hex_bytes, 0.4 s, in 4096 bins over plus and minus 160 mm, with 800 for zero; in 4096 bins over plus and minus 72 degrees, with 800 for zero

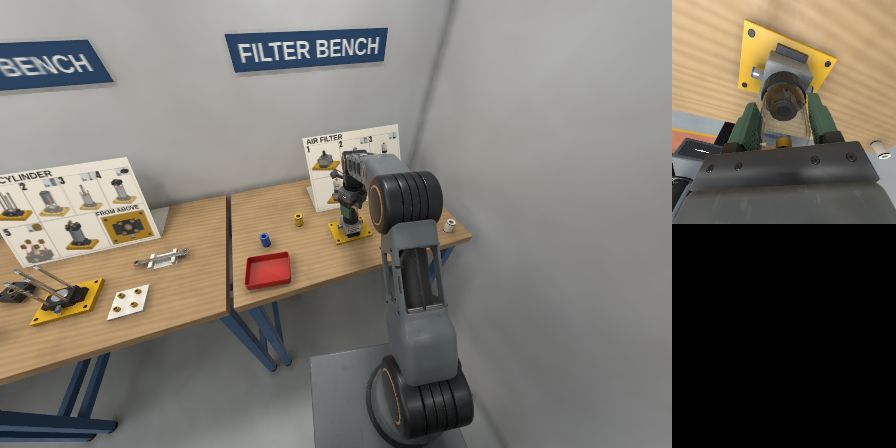R 56 541 598, 0 100 1, 65 -1 76, 55. Camera 659, 0 72 69, 100 0 0

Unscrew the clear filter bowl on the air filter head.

8008008008008007F3940
